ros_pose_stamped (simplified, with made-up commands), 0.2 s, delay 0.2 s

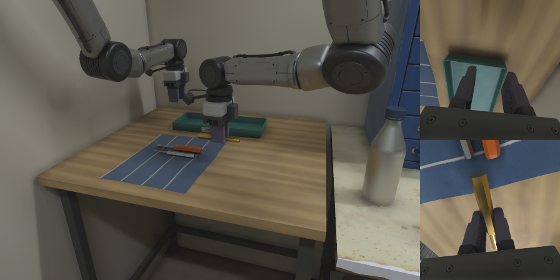R 320 2 72, 0 0 -100, 100 9 0, 16. L 545 299 98, 0 0 -100, 99 15 0, 40. Base. Camera -336 -348 372, 80 46 -38, 49 -87 -3
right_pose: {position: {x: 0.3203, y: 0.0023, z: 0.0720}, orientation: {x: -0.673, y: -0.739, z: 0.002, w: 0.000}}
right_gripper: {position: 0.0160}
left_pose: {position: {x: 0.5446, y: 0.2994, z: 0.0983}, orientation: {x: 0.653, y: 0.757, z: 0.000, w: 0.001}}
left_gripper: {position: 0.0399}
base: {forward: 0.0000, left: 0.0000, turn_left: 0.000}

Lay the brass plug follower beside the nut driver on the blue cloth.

right_pose: {position: {x: 0.3406, y: 0.0925, z: 0.0722}, orientation: {x: -0.660, y: -0.751, z: 0.003, w: 0.000}}
right_gripper: {position: 0.0001}
left_pose: {position: {x: 0.5446, y: 0.2996, z: 0.0984}, orientation: {x: 0.653, y: 0.757, z: 0.000, w: 0.001}}
